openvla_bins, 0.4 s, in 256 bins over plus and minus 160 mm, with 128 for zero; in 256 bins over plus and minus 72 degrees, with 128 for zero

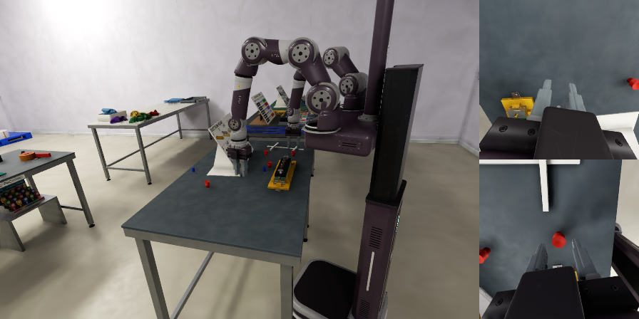R 333 -80 1524, 7 93 36, 95 5 -31, 44. L 6 57 1077, 7 93 37, -84 -14 52, 27. Base. Camera 569, -7 -93 -36

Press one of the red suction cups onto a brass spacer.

128 129 129 128 128 128 118 128 128 128 128 128 128 73 128 128 128
